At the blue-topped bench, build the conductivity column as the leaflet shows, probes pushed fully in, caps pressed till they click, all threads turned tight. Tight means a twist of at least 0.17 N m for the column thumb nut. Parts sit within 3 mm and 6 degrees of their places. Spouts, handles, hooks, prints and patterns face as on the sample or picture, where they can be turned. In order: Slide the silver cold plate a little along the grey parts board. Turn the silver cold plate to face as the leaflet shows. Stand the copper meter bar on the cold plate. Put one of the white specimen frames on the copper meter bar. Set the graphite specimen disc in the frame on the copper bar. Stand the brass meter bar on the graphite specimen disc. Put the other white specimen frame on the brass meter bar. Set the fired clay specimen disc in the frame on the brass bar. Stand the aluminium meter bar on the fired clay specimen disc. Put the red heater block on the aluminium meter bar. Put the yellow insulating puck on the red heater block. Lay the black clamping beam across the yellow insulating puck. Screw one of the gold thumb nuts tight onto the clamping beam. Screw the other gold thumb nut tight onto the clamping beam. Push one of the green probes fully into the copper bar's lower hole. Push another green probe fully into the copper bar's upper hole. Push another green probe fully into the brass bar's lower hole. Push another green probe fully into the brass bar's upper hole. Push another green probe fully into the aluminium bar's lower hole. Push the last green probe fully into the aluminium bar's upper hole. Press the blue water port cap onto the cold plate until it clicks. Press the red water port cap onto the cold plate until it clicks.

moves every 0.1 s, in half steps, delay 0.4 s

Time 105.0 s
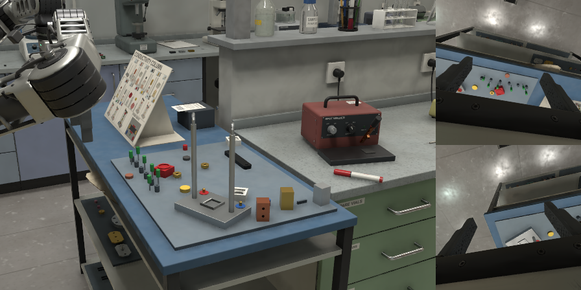C520 R429585496500600500456500590110e447542427 L398578557500600500456500590110e353538611

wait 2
L504500500499500498500
L513500501500498494500
L522502502500496487500
L530502501497496482500
L537500503496496478500
L545498507497494475500e489502504
L554496508498494471500e489500504
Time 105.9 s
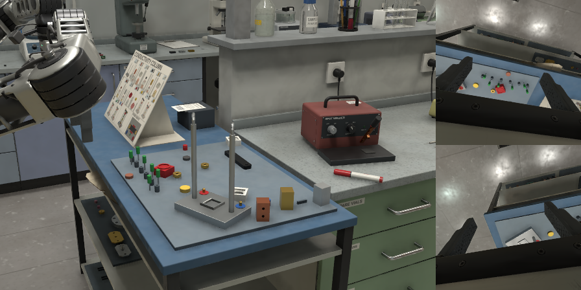C520 R429585496500600500456500590110e447542427 L400578558503600500455502589110e353538611

L561490509497494465500e488504507
L566484510497494458500e486508507
L571476512498496456500e484508508
L573466513497498452500e484510508
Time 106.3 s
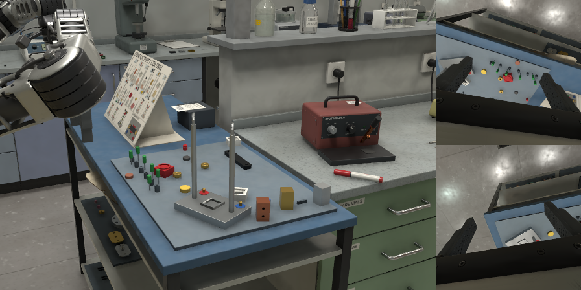C520 R429585497500600500456500590110e447542427 L409578559520598498453511587110e351539612

L574456515498502449500e482510509
L571448514501504446500e480510510
L567438513502506442500e479510508
L561426509504510441500e479510508
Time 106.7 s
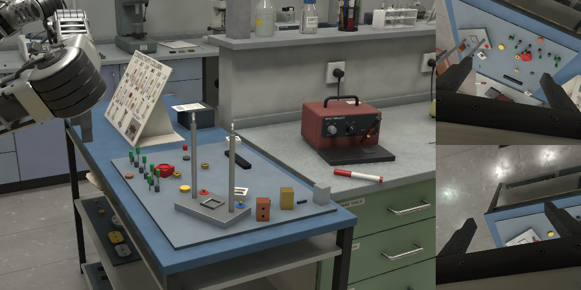C520 R429585496500600500456500590110e447542427 L423574561549587498456527586110e349540613

L549420505507514440500e478512508
L538414499511518438500e476514509
L524412489514522439500e476516509
L508412480518526440500e476516509
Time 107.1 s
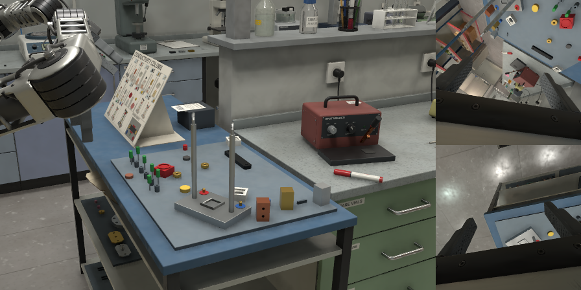C520 R429585496500600500456500590110e447542427 L439562564579561496473541587110e345542615

L493418470523530442500e472516510
L478428463528534445500e473516508
L466442455536536448500e474514505
L458456450546534451500e476510505
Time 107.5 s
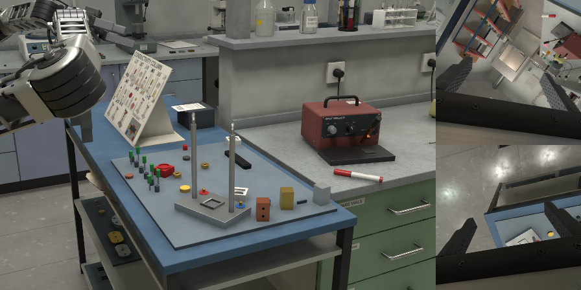C520 R429585496500600500456500590110e447542427 L446544563597522486505538592110e340545617

L453466449558528450500e479504501
L454480451567524451500e483500500
L455496455572520452500e485498499
L459514458575520455500
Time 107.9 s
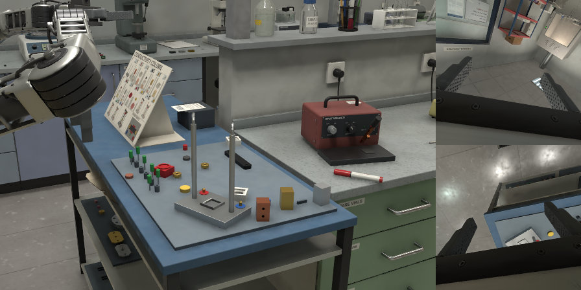C520 R429585497500600500456500590110e447542427 L440529555592490463538507592110e335548619

L461532463579518460500
L465546475580516462500
L471558485579514466500e485500499
L478568498579510471500e487502499
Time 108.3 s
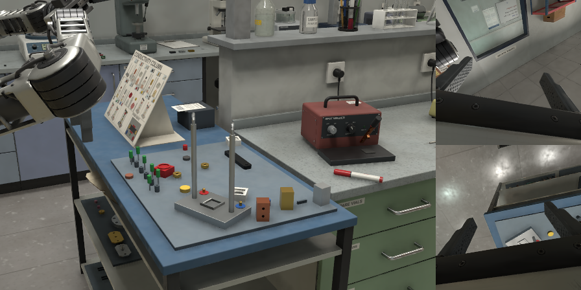C520 R429585497500600500456500590110e447542427 L431527544579484440545448573110e330548619

L486574514578508475500e487500499
L491576527579506477500e487500499
L498574541578504481500e487496499
L502568552575500485500e487496499
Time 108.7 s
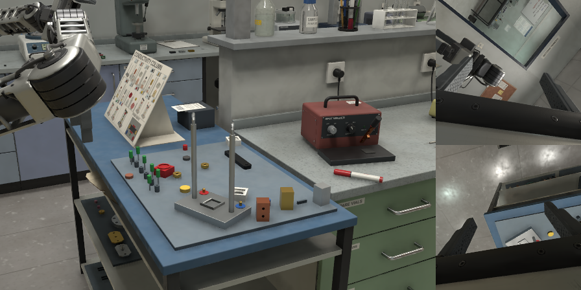C520 R429585496500600500456500590110e447542427 L424537539569505428531408524110e327547618

L505560564572498486500e487500499
L506554573569496489500
L507544576567494490500
L509534580563492491500
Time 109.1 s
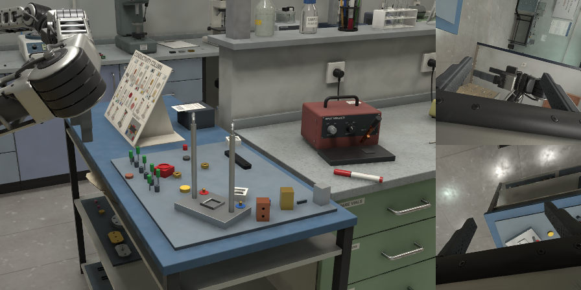C520 R429585497500600500456500590110e447542427 L422553546569535437516407467110e324547618

L507526581557490494500
L505518581554488495500
L503510578549488494500
L503504571544488497500
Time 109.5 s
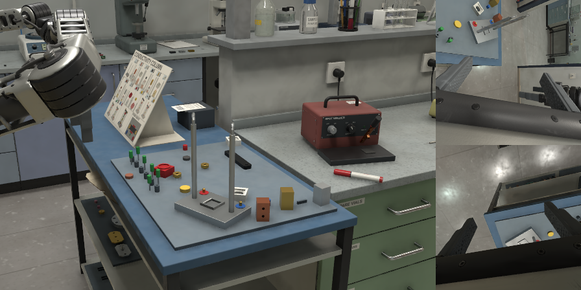C520 R429585496500600500456500590110e447542427 L423564562574555462511434426110e321547618

L501500566540488498500
L499496560535488497500
L496492553529490498500
L496492546525490499500
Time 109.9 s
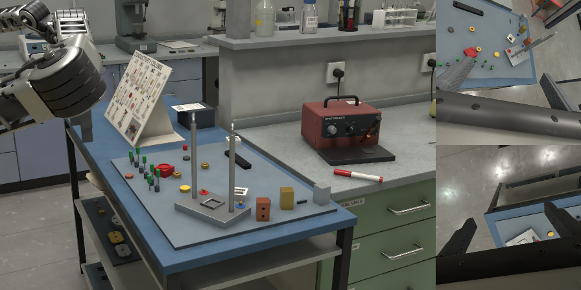C520 R429585496500600500456500590110e447542427 L424568579579561491516466407110e319548618

L497492537521492499500
L497492527515494499500
L499494520510496498500
L500496511506496500500
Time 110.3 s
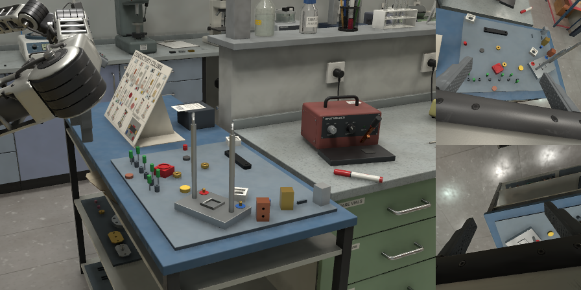C520 R429585497500600500456500590110e447542427 L423567591579560512523489403110e318548618

L500500504
L500500500
hold
hold
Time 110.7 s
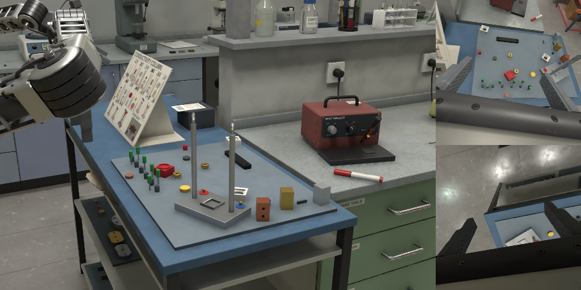C520 R429585496500600500456500590110e447542427 L423565597579557522527499404110e317548618

R502500499500504500460 L500500500500500500460
R504498499499508503460 L500500500500500500460
R507496497498516505460 L500500500500500500460
R509496497496524508460 L500500500500500500460
R511494496497530510500
R515494494498534511500
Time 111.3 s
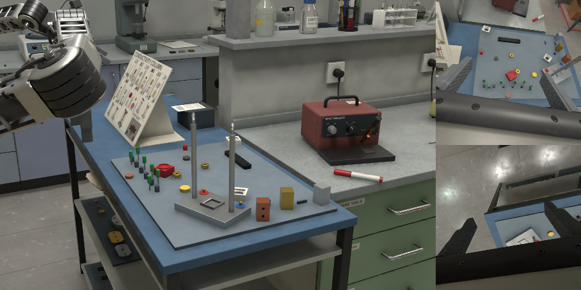C520 R429585496500600500457500590098e447542427 L423565597579558523528500404098e317548617

R515494494498536511500
R515494494498536511500
R514492497498536511500
R514492497500536511500e494498485
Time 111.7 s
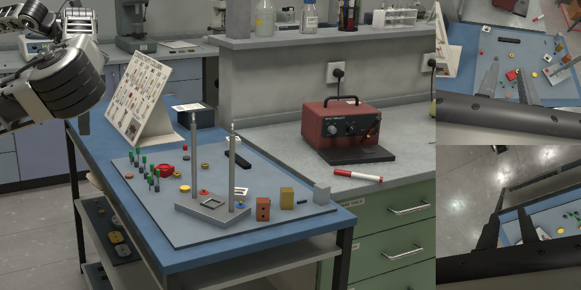C520 R431584496495600499472500596030e447542427 L423565597579558523528500404030e317548618

R514492497502536510500e494498483
R516492496502536512500e494502483
R516494496502536512500
R516492498502536512500
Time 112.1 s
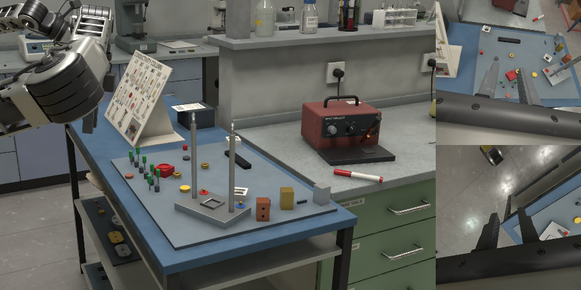C520 R434582495485599500499500600030e446543425 L423565597579558523528500404030e317548618

R515492499503536509500
R515492499505536509500
R516492498506536511500
R517492500506534511500
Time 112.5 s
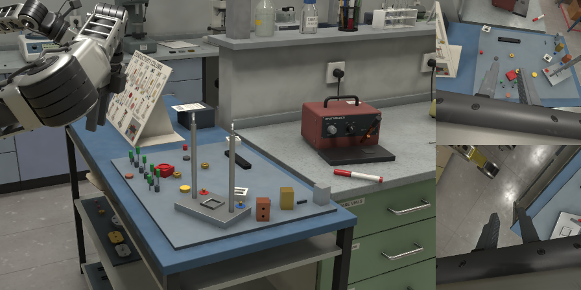C520 R438581494478597506526500597030e445544421 L423565597578558523528500404030e317548617

R517494500506534511500
R517494500507536508500
R517492500507536508500
R519490499509536507500e486502473
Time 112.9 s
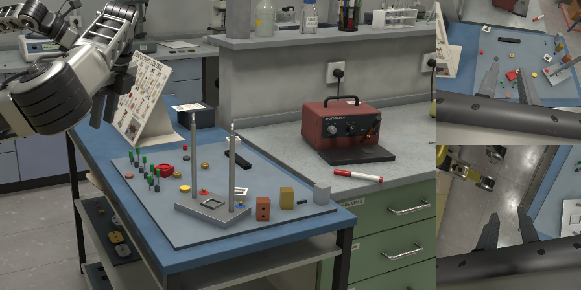C520 R441579494473595516551500586030e444546416 L423565597579558523528500404030e317548617

R519492499509536507500
R519492499509536507500
R519492499510536505500
R521492499510536505500
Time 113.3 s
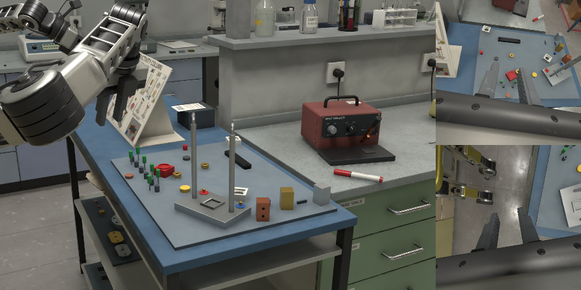C520 R445577494473592528572500570030e442548412 L423565597579558523528500404030e317548617

R521492499510536505500
R522492501510534505500
R522490501511534502500
R521490499511536502500
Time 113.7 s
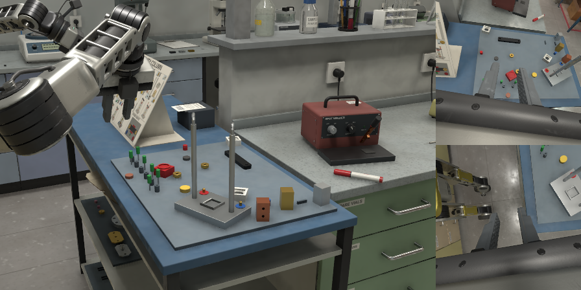C520 R449575494478588542588500548030e439549406 L423565597579558523528500404030e317548618

R522492496511536502500
R523492498511536500500
R523490498513536500500
R523490498513536500500
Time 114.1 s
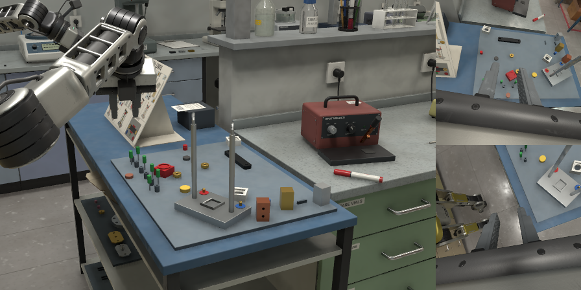C520 R454574494487584553597500523030e436551401 L423565597578558523528500404030e317548618

R525492497512536498500
R525492497511536496500
R524490495511536496500
R524490495509536497500
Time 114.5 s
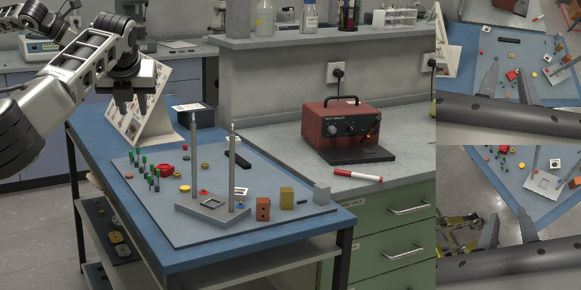C520 R458572493503579562600500496030e432554396 L423565597579558523528500404030e317548618

R525492493509536497500e488496490
R525492493511536496500
R523490493511536494500
R523492493511536494500
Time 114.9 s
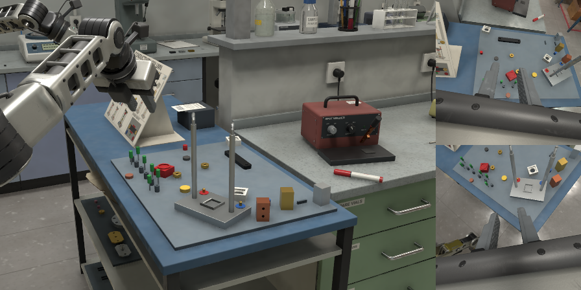C520 R464570492521573565595500469030e429555393 L423565597579558523528500404030e317548618

R525492493508536493500
R524490491508534493500
R521490492508532493500
R519492493506528493500
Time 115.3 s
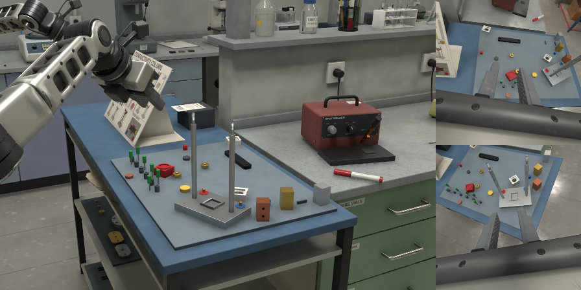C520 R469568491541567562584500445030e427555391 L423565597579558523528500404030e317548618

R513496495504520494500
R507498497503512497500
hold
hold
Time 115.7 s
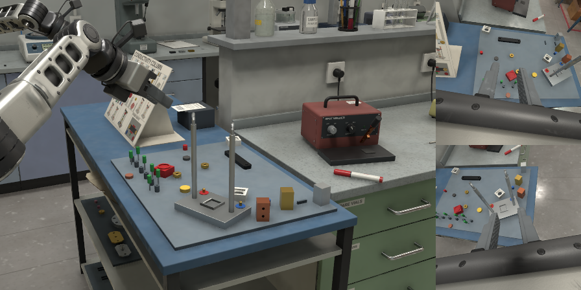C520 R474566489559560554567500426030e428554392 L423565597579558523528500404030e317548618

hold
B500500503
B500500512
B500500526
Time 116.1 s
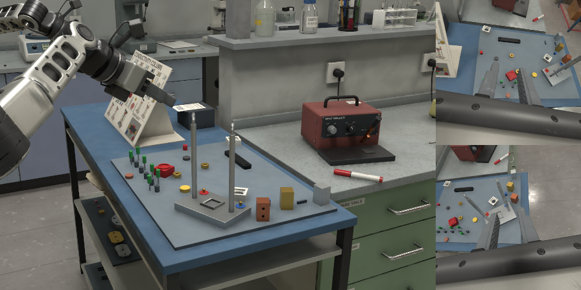C520 R476565489566557549559500419030e429553393 L423565597579558523528500404030e317548618

R501500502 B500500540
B500500552
R501500502 L498500501 B500500561
R499500503 L498500501 B500500568
L498500501 B500500573
